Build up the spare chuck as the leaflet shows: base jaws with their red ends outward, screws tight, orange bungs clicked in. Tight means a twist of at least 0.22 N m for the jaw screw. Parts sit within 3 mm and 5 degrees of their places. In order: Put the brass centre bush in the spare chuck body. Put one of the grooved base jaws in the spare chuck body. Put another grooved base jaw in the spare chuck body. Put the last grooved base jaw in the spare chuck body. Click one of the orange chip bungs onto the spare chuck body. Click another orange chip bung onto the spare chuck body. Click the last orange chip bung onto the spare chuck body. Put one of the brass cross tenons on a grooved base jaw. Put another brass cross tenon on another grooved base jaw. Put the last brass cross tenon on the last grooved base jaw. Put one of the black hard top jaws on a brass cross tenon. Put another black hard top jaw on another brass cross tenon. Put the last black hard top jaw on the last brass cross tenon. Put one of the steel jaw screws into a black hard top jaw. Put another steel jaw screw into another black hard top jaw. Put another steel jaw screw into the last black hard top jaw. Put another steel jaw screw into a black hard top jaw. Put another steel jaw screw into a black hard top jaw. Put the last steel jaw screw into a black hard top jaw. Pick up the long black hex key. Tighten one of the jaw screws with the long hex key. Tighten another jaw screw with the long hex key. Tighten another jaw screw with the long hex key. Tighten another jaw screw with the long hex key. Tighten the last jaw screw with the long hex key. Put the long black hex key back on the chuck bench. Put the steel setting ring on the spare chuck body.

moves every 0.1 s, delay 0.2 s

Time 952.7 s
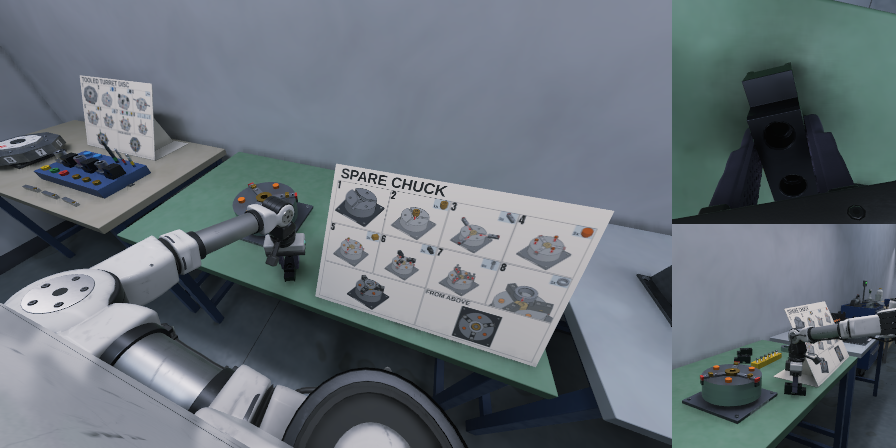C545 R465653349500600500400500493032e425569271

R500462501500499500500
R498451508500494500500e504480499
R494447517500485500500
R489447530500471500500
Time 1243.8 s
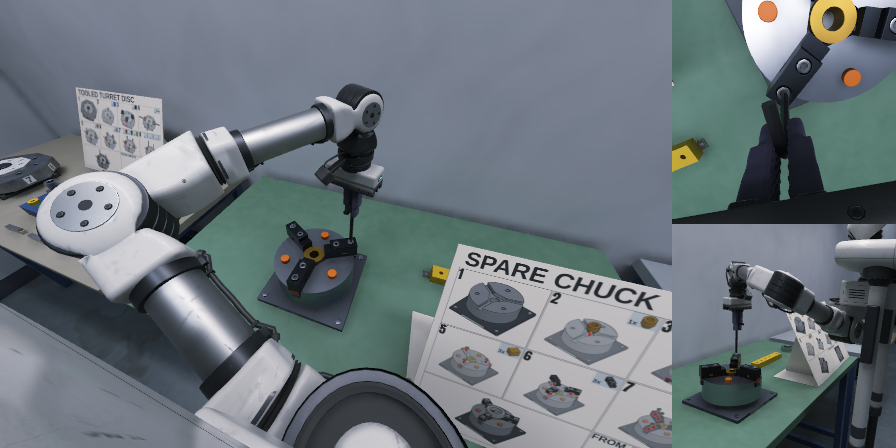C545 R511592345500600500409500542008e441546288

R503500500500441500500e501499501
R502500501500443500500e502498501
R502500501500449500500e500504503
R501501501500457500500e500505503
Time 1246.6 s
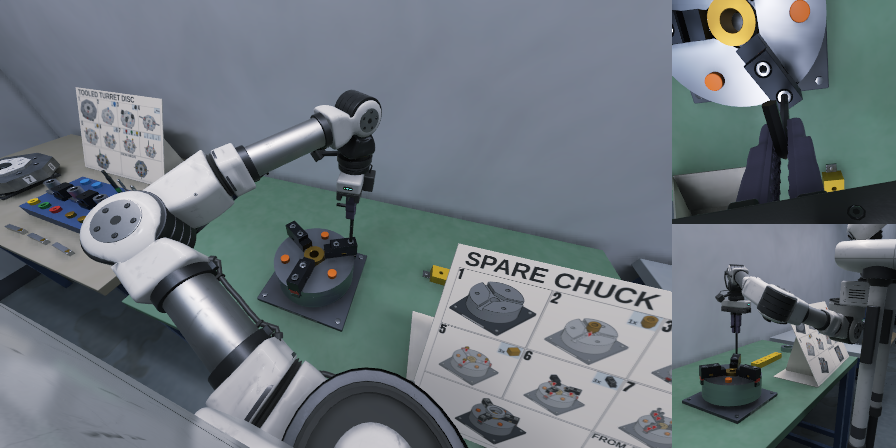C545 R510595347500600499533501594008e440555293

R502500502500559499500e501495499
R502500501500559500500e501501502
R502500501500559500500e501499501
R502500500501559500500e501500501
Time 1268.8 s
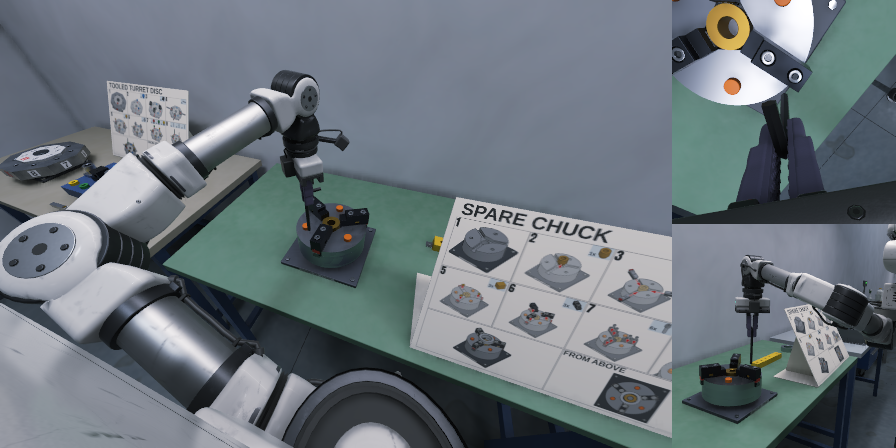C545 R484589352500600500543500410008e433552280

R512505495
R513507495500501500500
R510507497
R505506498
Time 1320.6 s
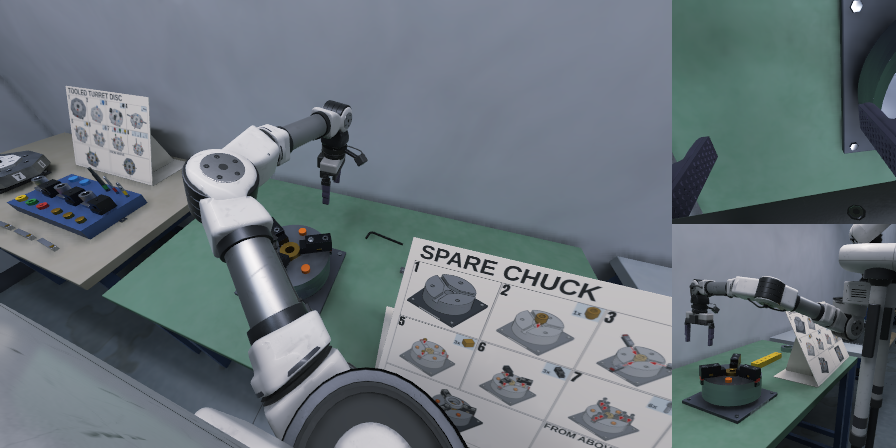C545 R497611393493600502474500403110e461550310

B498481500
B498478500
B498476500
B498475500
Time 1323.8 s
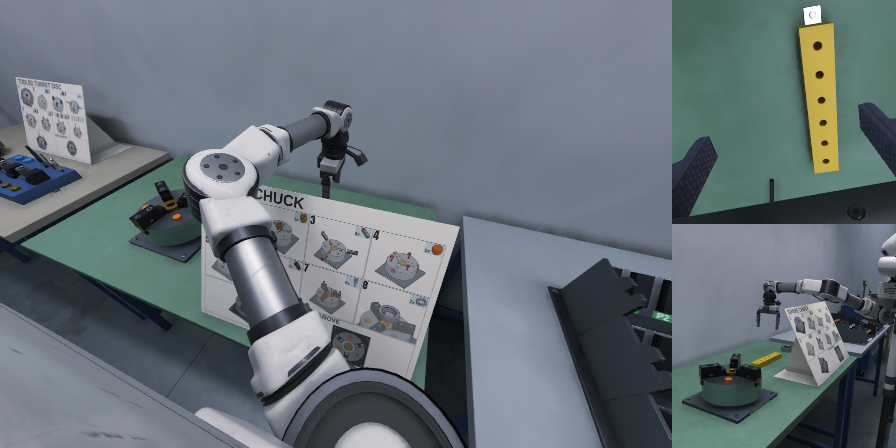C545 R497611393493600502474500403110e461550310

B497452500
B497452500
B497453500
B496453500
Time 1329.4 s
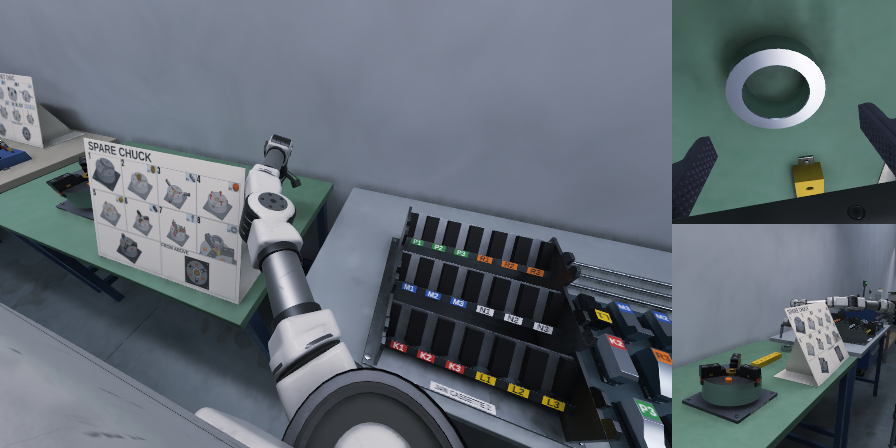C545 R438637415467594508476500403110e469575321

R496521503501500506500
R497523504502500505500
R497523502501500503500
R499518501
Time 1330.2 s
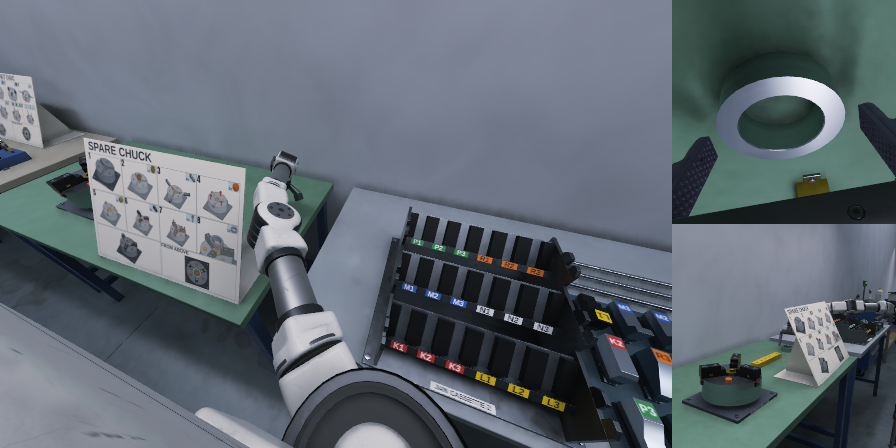C545 R436650417459591510476500403110e470582322

hold
R500500500500500500460
R500500500500500500460
R500500500500500500460
hold
R500500500500500500460
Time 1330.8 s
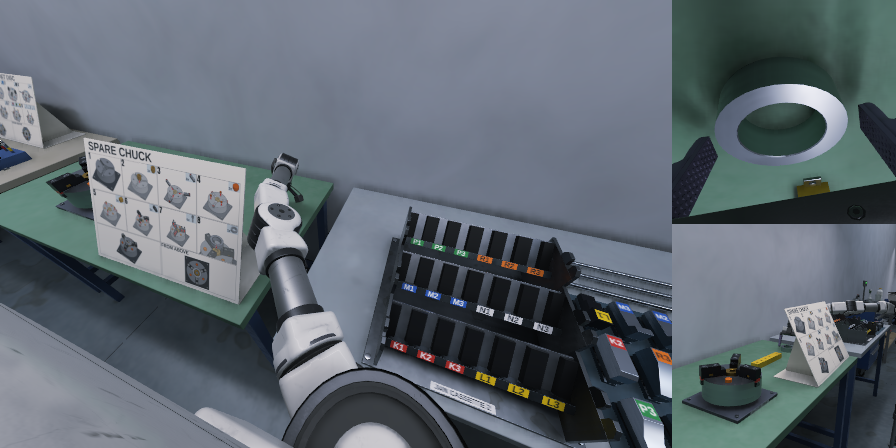C545 R436651417459591510476500403110e470582322

R500500500500500500490
R500500500500500500490
R500500500500500500490
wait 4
R500496500
R500491500
R500477500
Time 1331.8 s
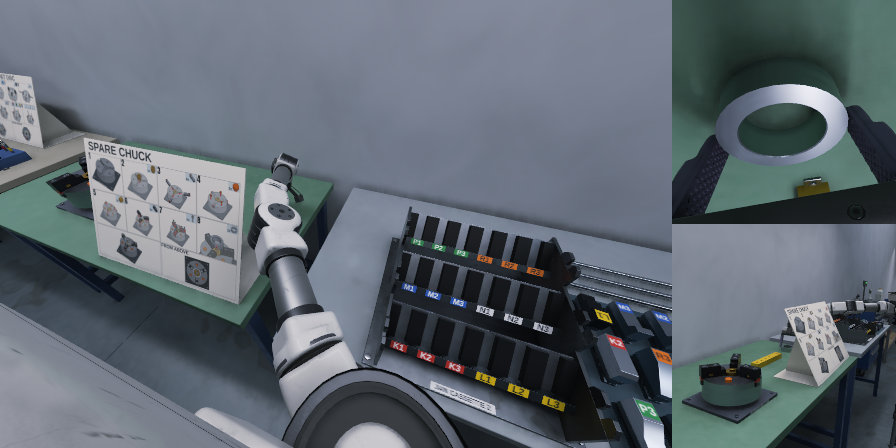C545 R436651417459591510476500403092e470582322

R500461499
R499446495501498500500
R498442489501496500500
R491440481500493500500
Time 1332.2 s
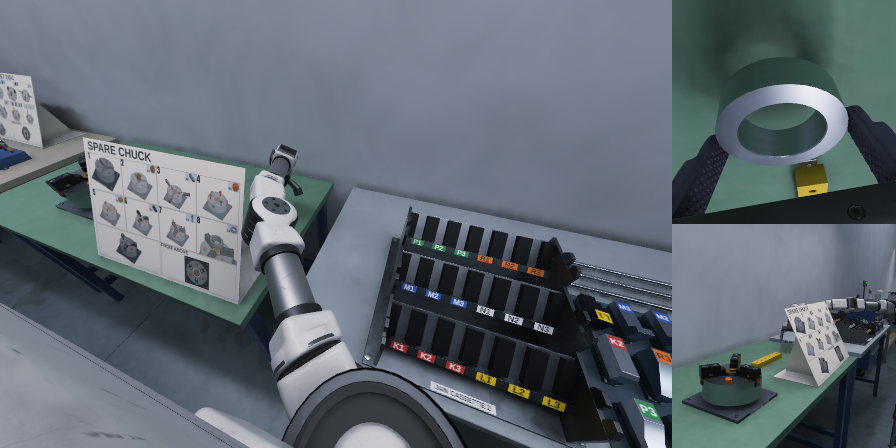C545 R436641416459591510476500403092e469578321

R482441475500490500500
R467447472500488500500
R459457473500489500500
R460472478500492500500
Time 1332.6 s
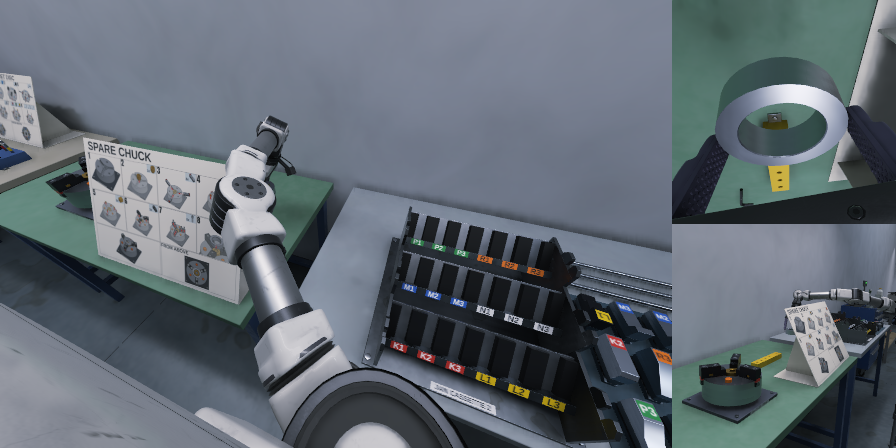C545 R431618409458591506487500401092e462563315

R470483485500495500500
R484491492
R495495497500499501500
hold
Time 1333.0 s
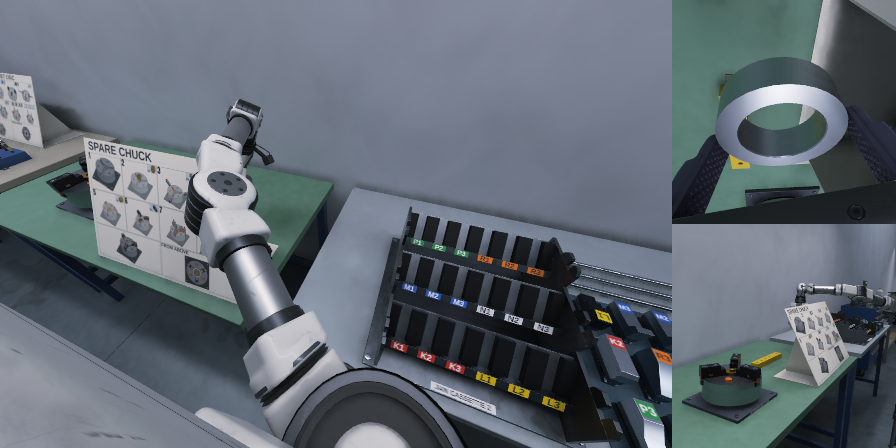C545 R417608400459591501497500400092e457558310

hold
hold
B500501500
B500503500
B499506500
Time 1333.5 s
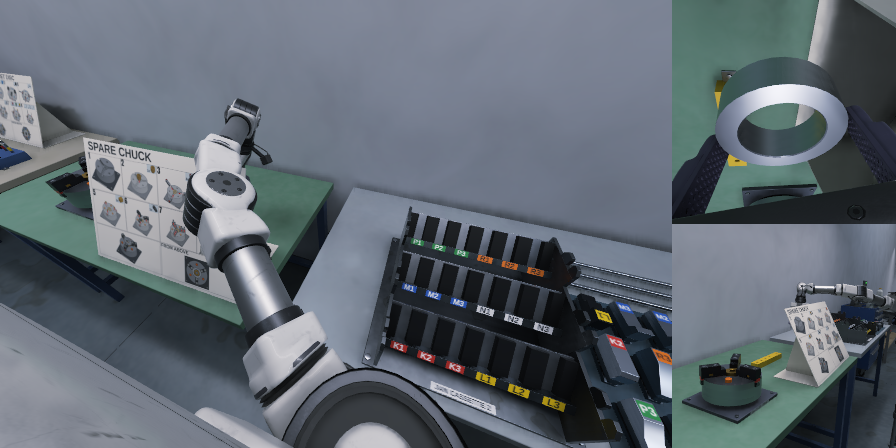C545 R417608400458591501498500400092e457557310

B499510500
B499513500
B499515500
B498517500
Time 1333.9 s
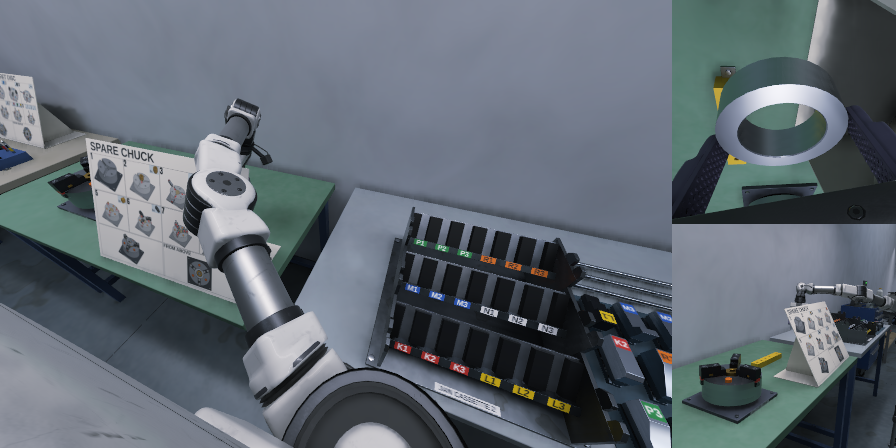C545 R417608400458591501498500400092e457557310

B498520500
B498522500
B498525500
B497527500
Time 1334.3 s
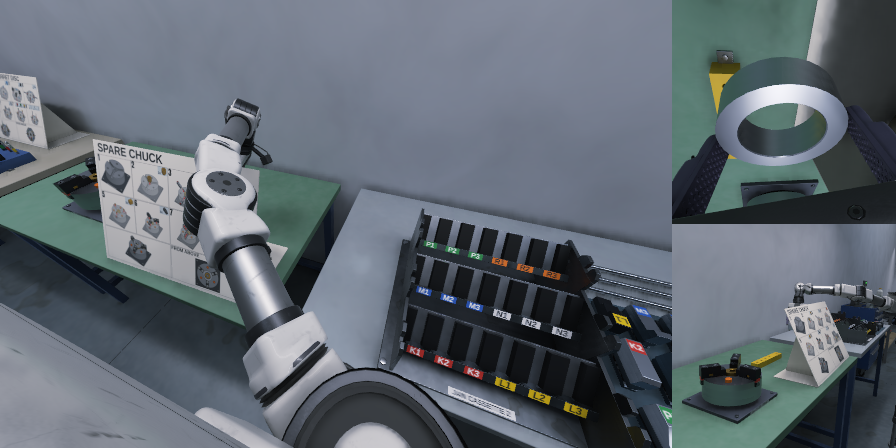C545 R417608400458591501498500400092e458557310

B497530500
B497532501
B497534501
B497535500
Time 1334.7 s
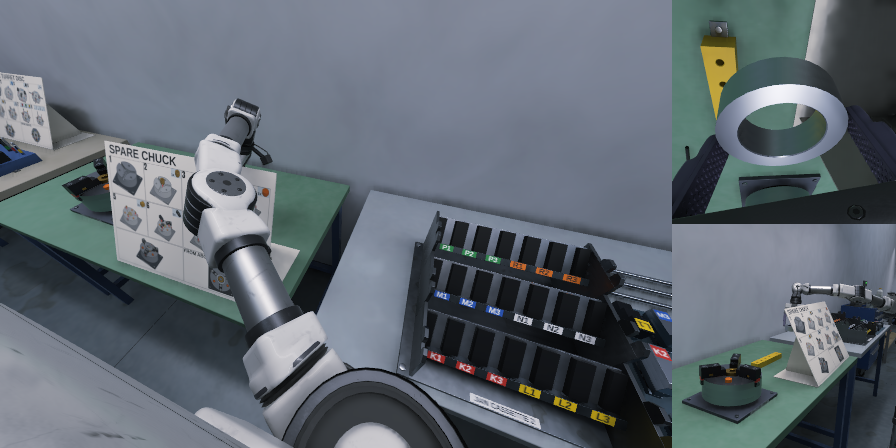C545 R417608400458591501498500400092e458557310

B496537500
B496539500
B496541500
B496543500
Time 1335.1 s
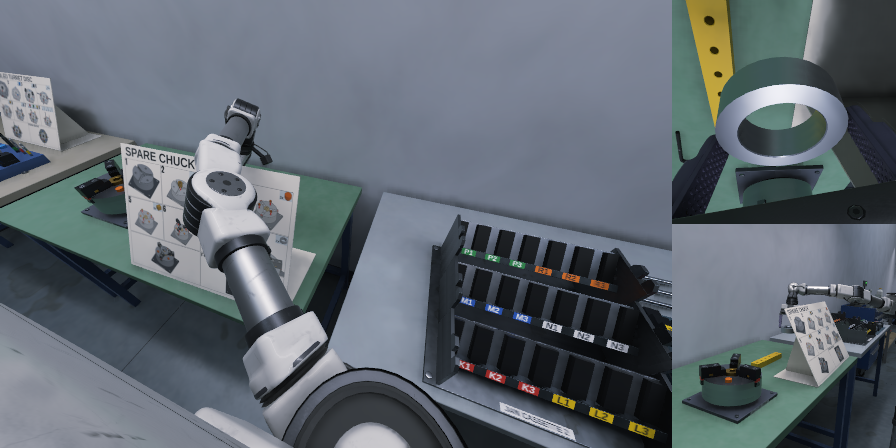C545 R417608400458591501498500400092e459557310

B496544500
B496545500
B496545500
B496546501
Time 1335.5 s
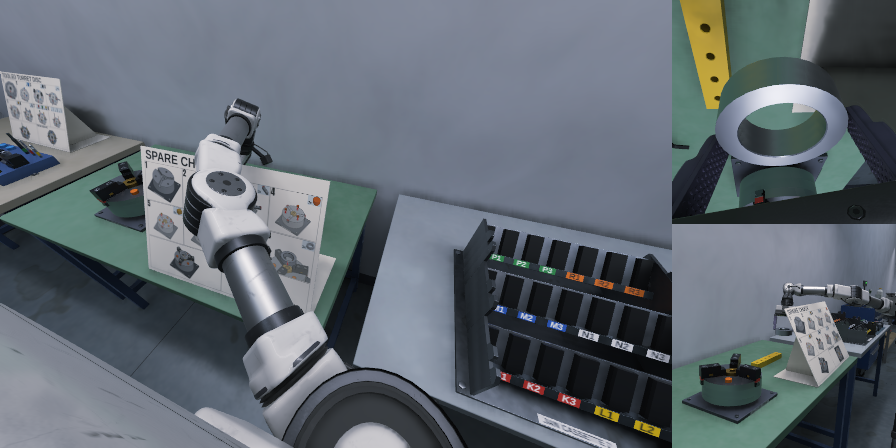C545 R417608400458591501498500400092e459557309

B495547501
B495548500
B495548500
B496549500
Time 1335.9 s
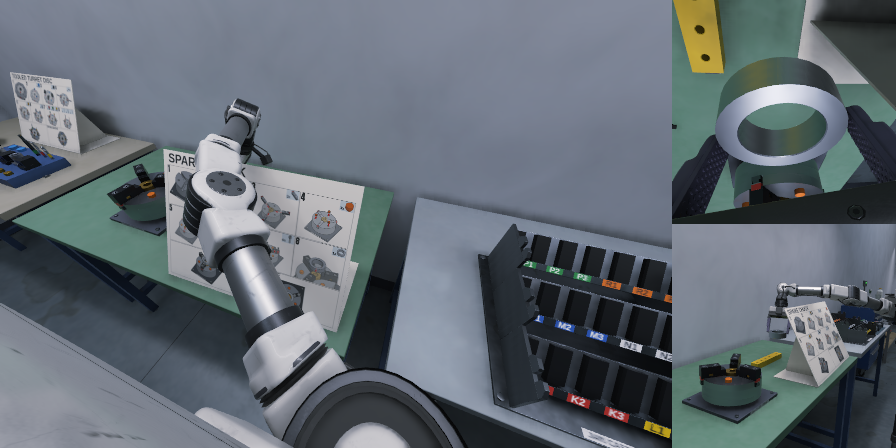C545 R417608400458591501498500400092e459557309

B496549500
B496548500
B495548501
B495548501
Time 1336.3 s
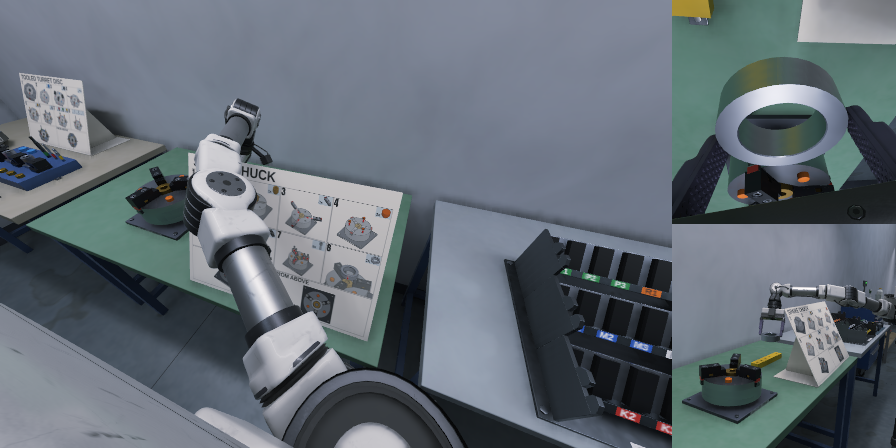C545 R417608400458591501498500400092e459557309

B495547500
B496546500
B496545500
B496544500
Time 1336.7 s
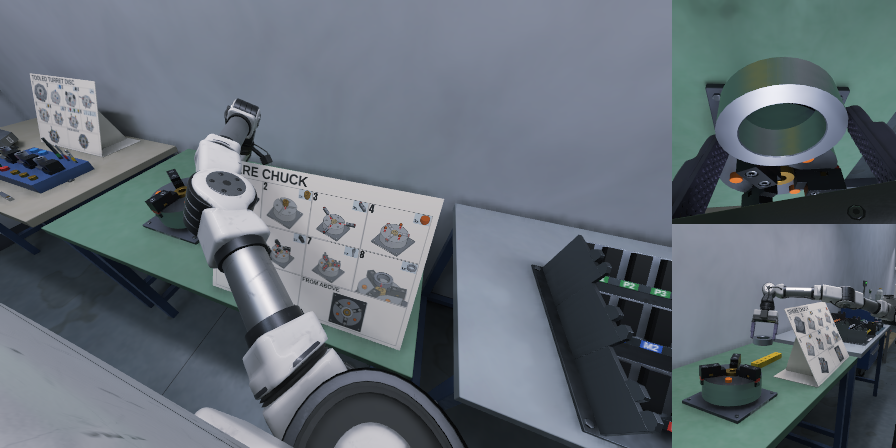C545 R417608400458591501498500400092e459557309

B496543500
B496542500
B496541500
B496539500
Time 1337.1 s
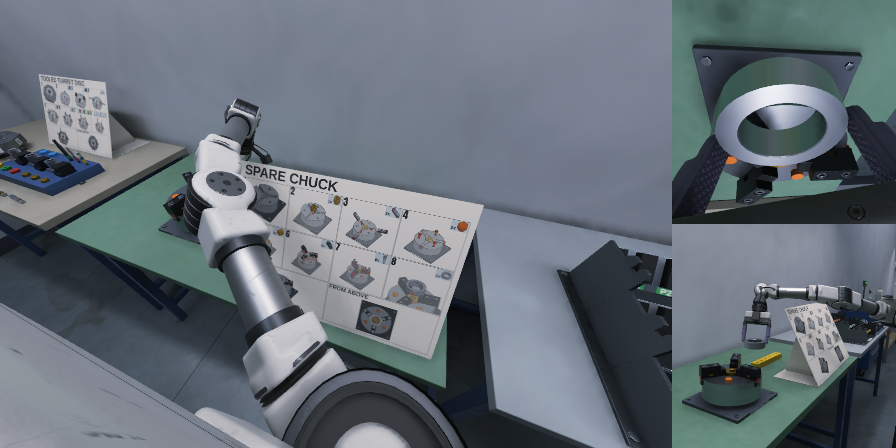C545 R417608400458591501498500400092e459557310

B497537500
B497535500
B497533501
B497531501
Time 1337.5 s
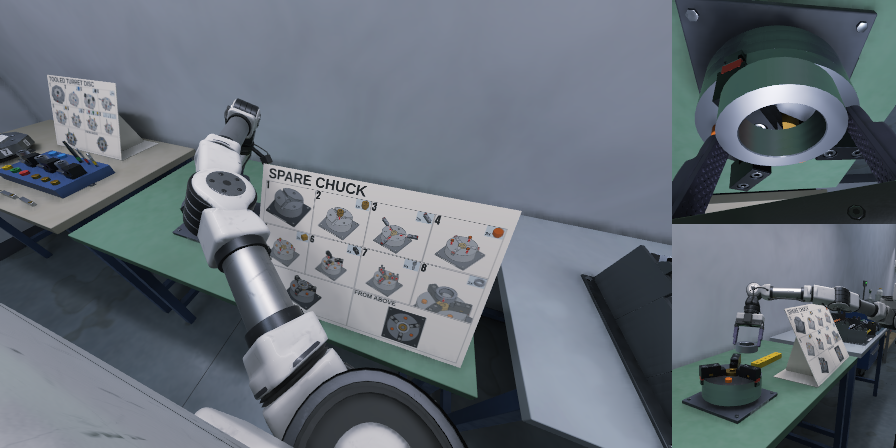C545 R417608400458591501498500400092e459557310

B497529500
B497527500
B498524500
B498522500
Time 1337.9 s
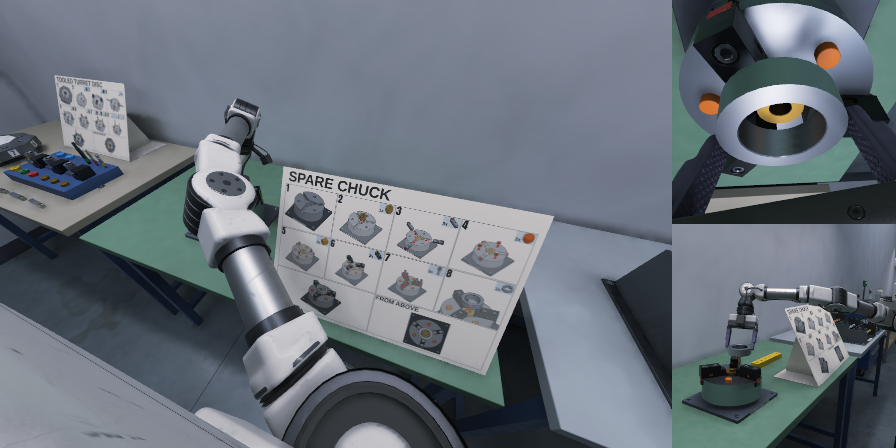C545 R417608400458591501498500400092e458557310

B498519500
B498517500
B499514500
B499511500
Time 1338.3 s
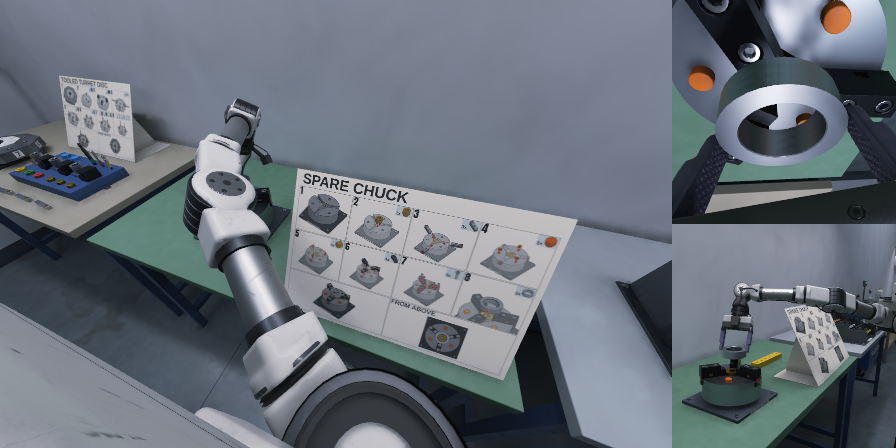C545 R417608400458591501498500400092e458557310

B499508500
B500506500
hold
hold
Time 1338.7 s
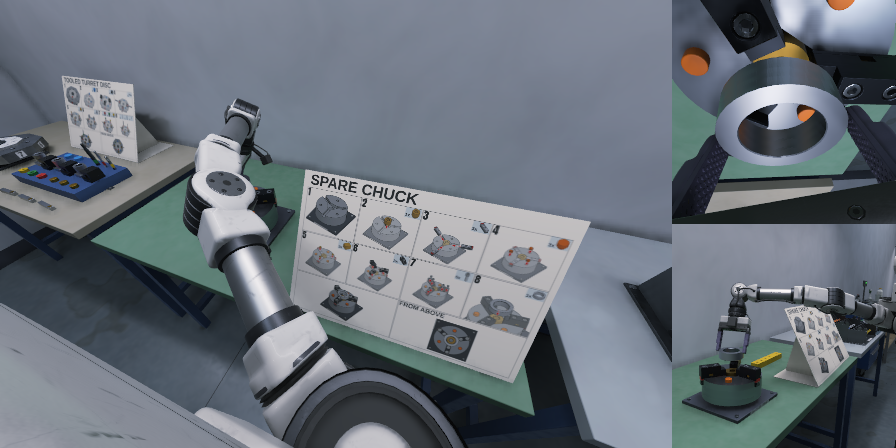C545 R417608400458591501498500400092e457557310

hold
hold
hold
hold
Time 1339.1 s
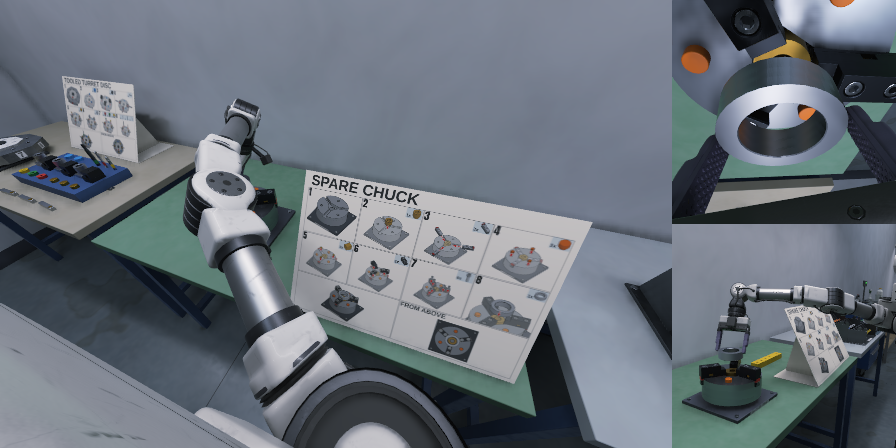C545 R417608400458591501498500400092e457557310

hold
hold
R501500498
R501504496500500501500
R500506495
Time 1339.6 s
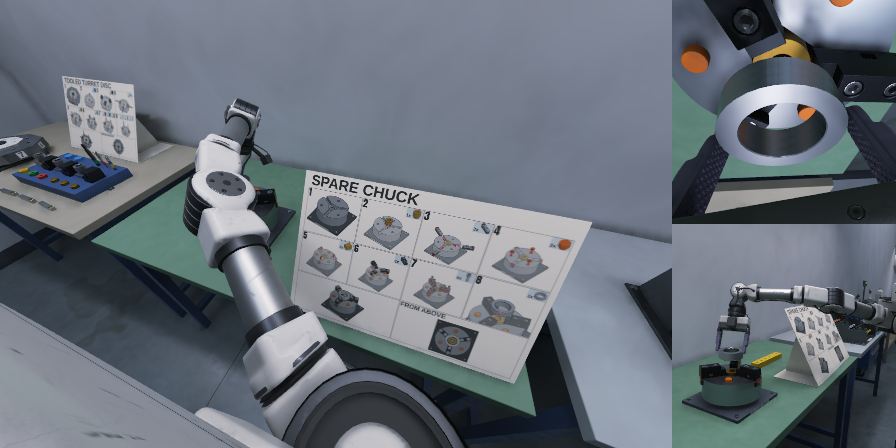C545 R417608400458591501498500400092e457557310

R500505496
hold
R501499499
hold
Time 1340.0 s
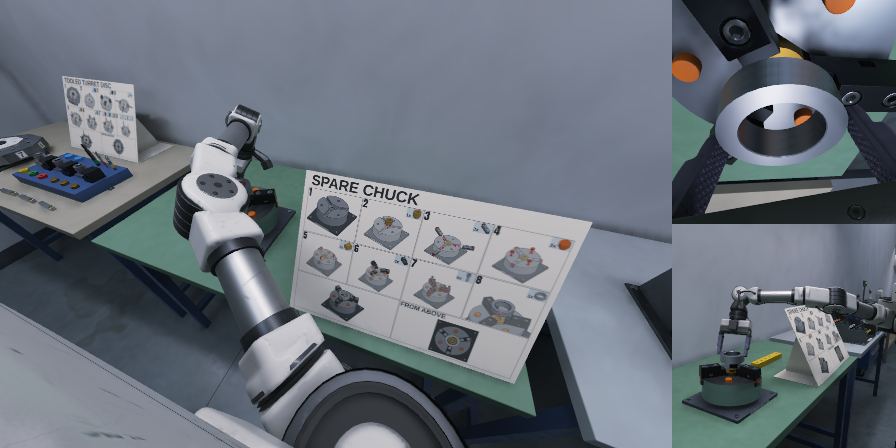C545 R417611399457590501498500400092e454557308

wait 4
R501496500
hold
hold
hold
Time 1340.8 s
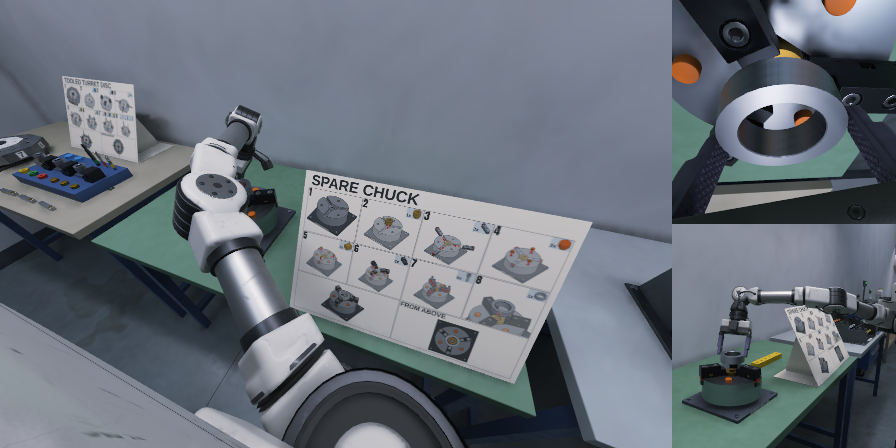C545 R417611399457590501498500400092e454557308

R500498499500500501500
R500499499
R500500499500500501500
R500502499
R500503499500500501500
R500504500
